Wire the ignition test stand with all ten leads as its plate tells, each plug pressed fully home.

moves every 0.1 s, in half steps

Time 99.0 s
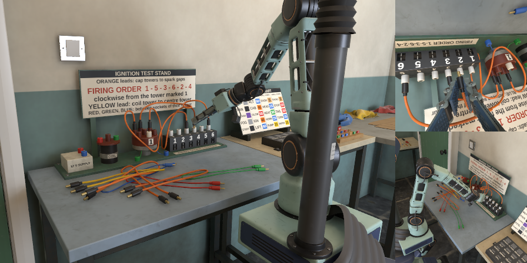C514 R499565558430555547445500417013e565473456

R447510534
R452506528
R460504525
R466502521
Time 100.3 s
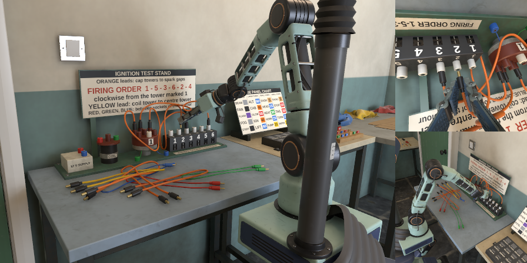C514 R487566566430554547444501417013e560476467

R506504496
R502508500
R498510502
R494506504
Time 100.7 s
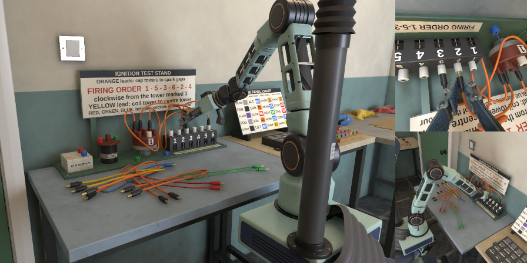C514 R487568566430554547445500417013e560476467

R487502507
R485500509
R485500509
R489502507
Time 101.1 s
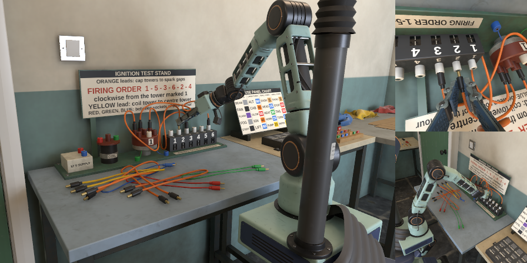C514 R484568568430554547445500417013e559477469

hold
R500500500
R502502498
R502506500
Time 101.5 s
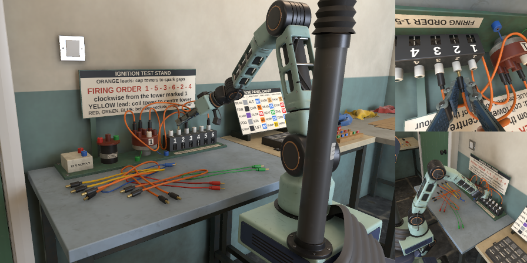C514 R484568568430554547445500417013e559478470

R504508498
R504506496498500498500
R498504496
R494504496
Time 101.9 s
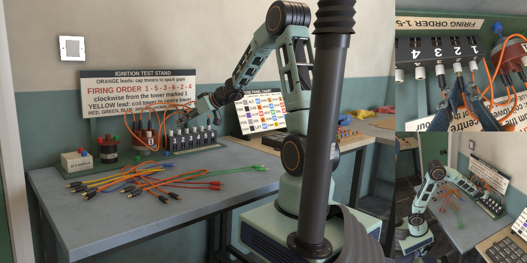C514 R484569568431554547444501417013e559478470

R494504500
R494504504
R500504504
R504504504
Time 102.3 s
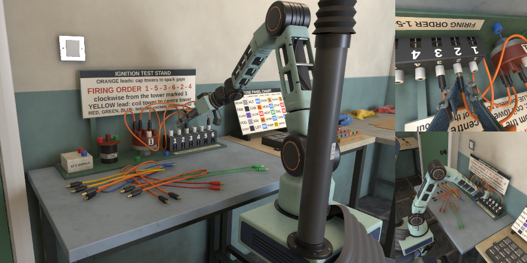C514 R484569568430555546445500417013e559478471

R502506502500500500500
R500508498
R500508498
hold
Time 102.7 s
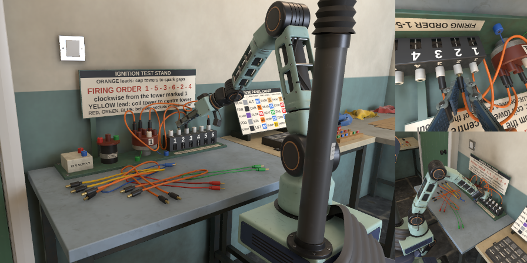C514 R484570568430554547445500417013e559478471

hold
R500506500498500498500
R500512500
R498516500498500498500
R498518500496500496500
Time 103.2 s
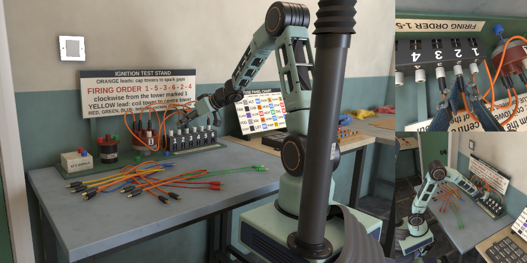C514 R484571568430555547445500417013e559478471

R500522500
R500524500
R500524500
R500528500
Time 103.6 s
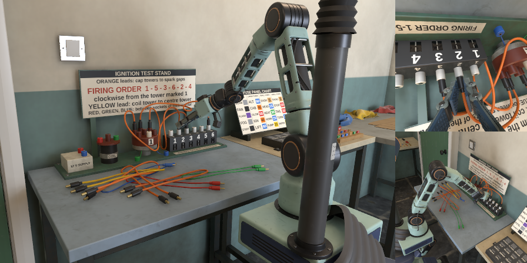C514 R484572568430555546445500417013e558479472

R500532500
R500538500
R500542500
R500548500
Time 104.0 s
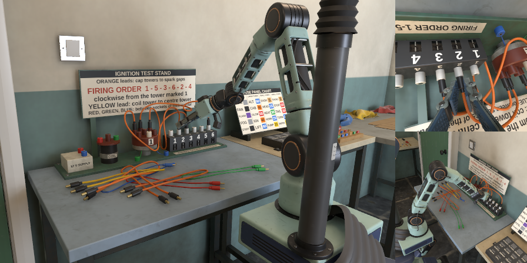C514 R484572568430553547445501416013e558479473

R500552500
R498506504498500498500
R498504504498500498500
hold
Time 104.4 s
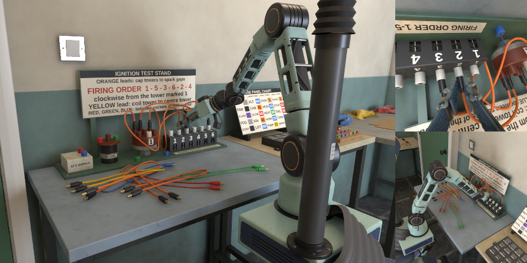C514 R484572568429553547445500416013e558479472

hold
hold
hold
R498500504
R498496504
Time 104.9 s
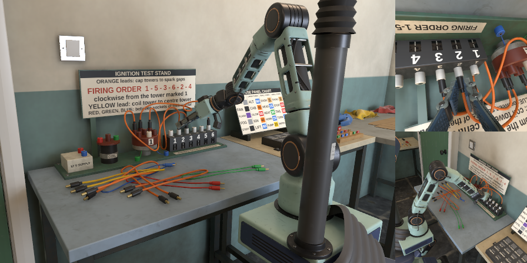C514 R484572568429554546445500416013e558479472

hold
hold
R500500500500500500500
hold
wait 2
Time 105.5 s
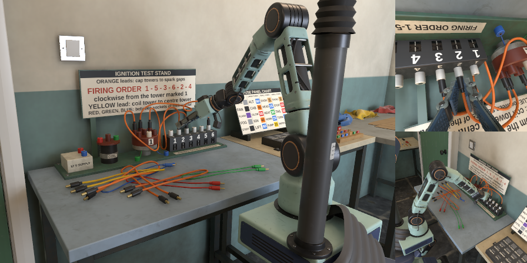C514 R484572568430554546445500416013e558479472

R500500500500500500510
R500500500500500500507
hold
hold
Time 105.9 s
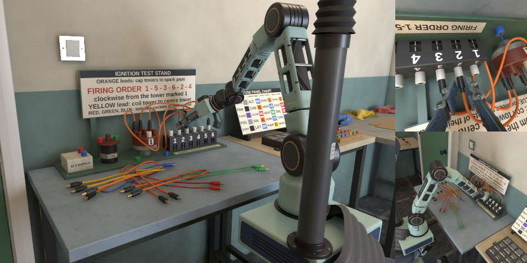C514 R484572568430554546445500416021e558479472

hold
R511488493
R521474486500500500503
R531466464490504503500
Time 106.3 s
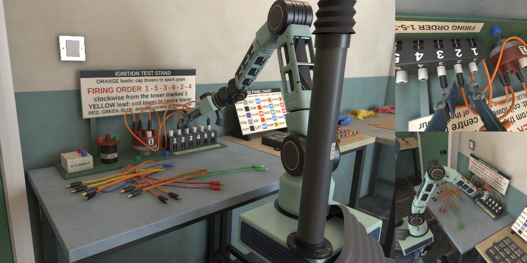C514 R487568566430554546445500417023e560477469

R532472444474510504500
R524482428456516505500
R508498420441522505500
R501510416433528507500
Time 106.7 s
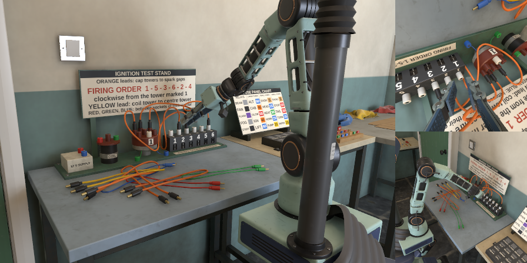C514 R491565550433565535435470431024e563473456

R499510416433530505500
R499508414434532501500
R499508412432534499500
R499510412432536495500
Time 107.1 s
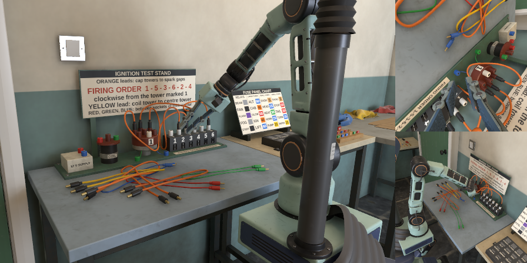C514 R490567532438576517423444471024e564471449

R497510411434536493500
R491510409437536491500
R485512405439538489500
R480516398439538485500
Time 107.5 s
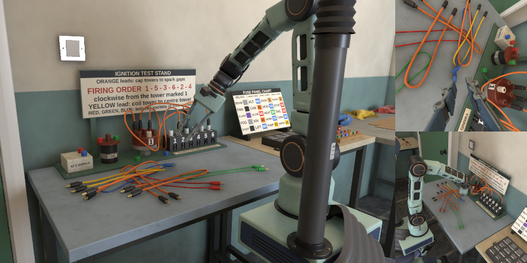C514 R488569512445584497418447520024e565471445

R472520391439538481500
R464522391445538480500
R458524392451536480500
R452526394455532482500
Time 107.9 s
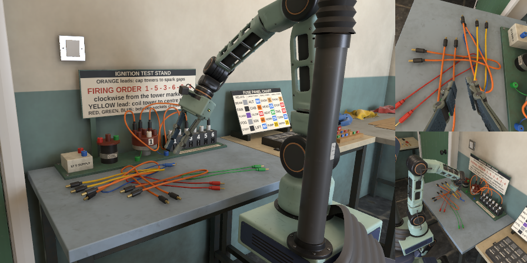C514 R480574488454586478423473558024e563471445

R448528400459528483500
R451526410467524483500
R457522428477518486500
R466518447483512491500
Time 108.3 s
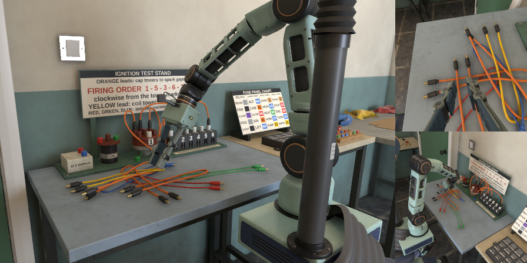C514 R470579470459585466432496573024e558472448

R477512466488508495500
R487504481
hold
R500500500
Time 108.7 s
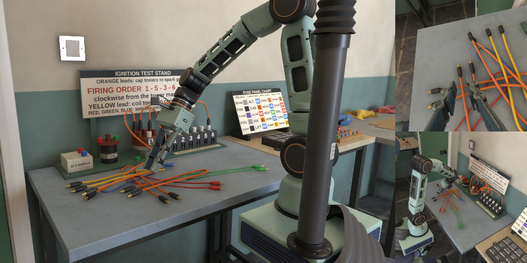C514 R467580467459584464434500575024e556472449

hold
hold
hold
R489510489504504494500
R476522476507506489500
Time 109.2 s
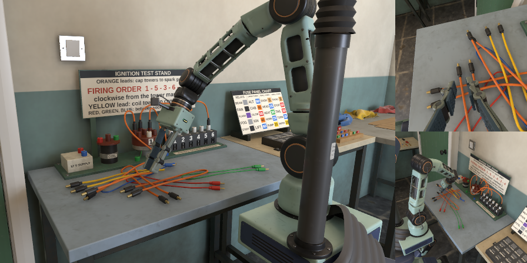C514 R467581466460585466435500576024e555472449

R465532465511506487500
R463538465513506487500
R472540472509504489500
R483540485504502494500
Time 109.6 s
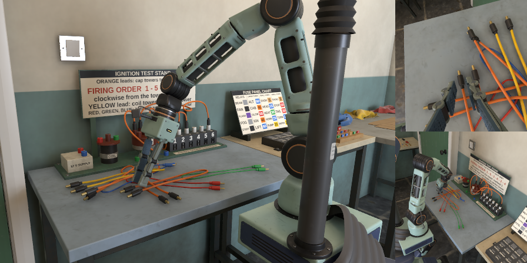C514 R459589459468591473437500578024e549474451

R492534493
R498528496
R500516500
hold
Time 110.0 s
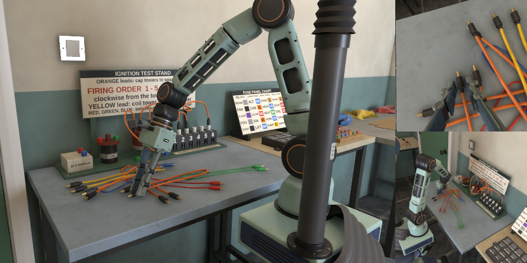C514 R458595458468591474438500578023e545475453

hold
R500500500500500500476
hold
hold
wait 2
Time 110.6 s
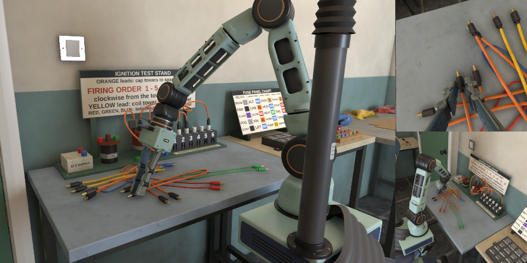C514 R458595458468591474438500578014e545475453

hold
hold
hold
hold
